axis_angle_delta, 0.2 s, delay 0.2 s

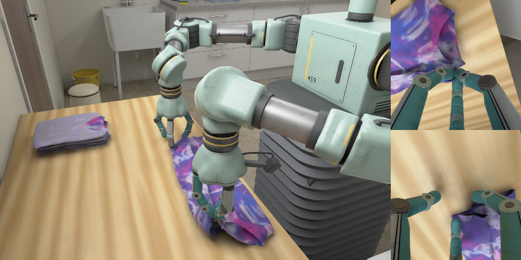R 497 -167 21, -3 -7 -100, -57 82 -4, 54, tips 0 -35 146, 30 18 147, -30 18 146. L 535 238 89, 0 0 -100, 0 100 0, 0, tips 0 6 148, 8 -7 147, -7 0 146. Base. Camera 731 632 509, -31 -82 -49, -93 36 0

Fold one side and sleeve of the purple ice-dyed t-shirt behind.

right position: 0.1 0.0 -0.2; gripper: 5.4; thumb: 0.0 0.0 0.0; index: 0.0 0.0 0.0; middle: 0.0 0.0 0.0
left position: 0.0 0.0 0.0; gripper: 2.5; thumb: 0.0 -2.4 -1.6; index: -2.7 1.8 -2.2; middle: 2.6 1.1 -2.0
